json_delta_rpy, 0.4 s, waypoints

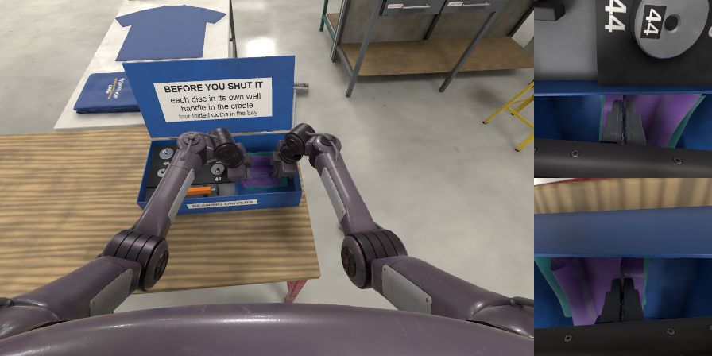R 605 -30 62, 13 29 -95, -98 -9 -16, 2. L 596 66 62, 17 -26 -95, 98 8 16, 2. Base. Head 0 56. Camera 128 0 748, 55 0 -83, 0 -100 0

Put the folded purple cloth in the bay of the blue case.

{"right": {"position": {"x": -0.6, "y": 0.3, "z": -0.1}, "rotation": {"roll": 0.0, "pitch": -0.5, "yaw": -0.4}, "grip": 0.27}, "left": {"position": {"x": 0.1, "y": -0.1, "z": 0.0}, "rotation": {"roll": 0.0, "pitch": -0.3, "yaw": 0.1}, "grip": 0.27}, "base": {"forward": 0.1, "left": -0.2, "turn_left": 0.0}}
